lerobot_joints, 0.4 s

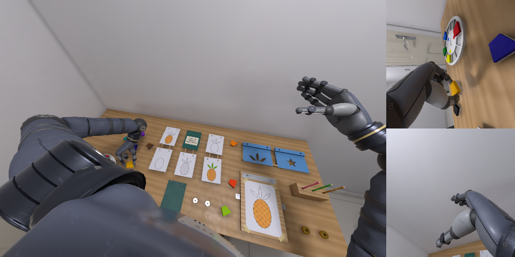R joints 27 25 -7 120 -103 51 -121, 512 -70 505, -4 100 -4, 99 5 15, 96, tips 15 -12 123, 21 106 124, 4 106 125, -13 107 122, -28 104 102. L joints 4 74 -43 93 77 -104 137, 179 479 62, -44 -44 -78, 70 -71 0, 19, tips 16 -22 125, 15 -67 125, 6 -45 62, -10 -43 56, -22 -42 51. Torso joints 776. Base. Camera 115 39 720, 53 32 -79, 51 -86 0
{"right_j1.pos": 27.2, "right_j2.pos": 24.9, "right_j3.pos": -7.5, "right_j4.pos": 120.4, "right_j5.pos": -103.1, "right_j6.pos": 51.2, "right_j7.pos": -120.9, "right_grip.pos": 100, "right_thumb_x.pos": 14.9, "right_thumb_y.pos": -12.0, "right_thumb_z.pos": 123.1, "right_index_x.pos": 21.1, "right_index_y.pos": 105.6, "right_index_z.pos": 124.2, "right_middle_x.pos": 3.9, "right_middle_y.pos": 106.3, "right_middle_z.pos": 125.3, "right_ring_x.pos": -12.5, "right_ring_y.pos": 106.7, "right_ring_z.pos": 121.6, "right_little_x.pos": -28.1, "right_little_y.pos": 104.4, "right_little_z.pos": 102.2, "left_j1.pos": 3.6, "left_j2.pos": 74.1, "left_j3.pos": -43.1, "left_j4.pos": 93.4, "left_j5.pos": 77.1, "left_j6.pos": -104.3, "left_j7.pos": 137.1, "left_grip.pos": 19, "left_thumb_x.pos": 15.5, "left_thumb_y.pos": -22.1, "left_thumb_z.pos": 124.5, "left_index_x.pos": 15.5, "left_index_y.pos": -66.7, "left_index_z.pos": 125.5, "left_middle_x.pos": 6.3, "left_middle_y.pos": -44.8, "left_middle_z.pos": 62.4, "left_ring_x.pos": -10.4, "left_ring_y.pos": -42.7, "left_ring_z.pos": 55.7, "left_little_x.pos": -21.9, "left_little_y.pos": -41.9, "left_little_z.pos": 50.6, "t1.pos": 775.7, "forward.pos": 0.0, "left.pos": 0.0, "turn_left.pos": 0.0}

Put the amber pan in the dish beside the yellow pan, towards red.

{"right_j1.pos": 27.2, "right_j2.pos": 24.9, "right_j3.pos": -7.5, "right_j4.pos": 120.3, "right_j5.pos": -103.2, "right_j6.pos": 51.2, "right_j7.pos": -120.8, "right_grip.pos": 100, "right_thumb_x.pos": 14.9, "right_thumb_y.pos": -12.0, "right_thumb_z.pos": 123.1, "right_index_x.pos": 21.1, "right_index_y.pos": 105.6, "right_index_z.pos": 124.3, "right_middle_x.pos": 3.9, "right_middle_y.pos": 106.3, "right_middle_z.pos": 125.3, "right_ring_x.pos": -12.6, "right_ring_y.pos": 106.7, "right_ring_z.pos": 121.6, "right_little_x.pos": -28.1, "right_little_y.pos": 104.3, "right_little_z.pos": 102.2, "left_j1.pos": -6.6, "left_j2.pos": 85.0, "left_j3.pos": -48.8, "left_j4.pos": 98.5, "left_j5.pos": 66.2, "left_j6.pos": -88.7, "left_j7.pos": 123.6, "left_grip.pos": 4, "left_thumb_x.pos": 16.4, "left_thumb_y.pos": -37.5, "left_thumb_z.pos": 121.5, "left_index_x.pos": 17.4, "left_index_y.pos": -51.5, "left_index_z.pos": 121.4, "left_middle_x.pos": 6.3, "left_middle_y.pos": -44.9, "left_middle_z.pos": 62.4, "left_ring_x.pos": -10.6, "left_ring_y.pos": -43.0, "left_ring_z.pos": 55.7, "left_little_x.pos": -21.5, "left_little_y.pos": -41.9, "left_little_z.pos": 50.5, "t1.pos": 775.7, "forward.pos": 0.0, "left.pos": 0.0, "turn_left.pos": 0.0}
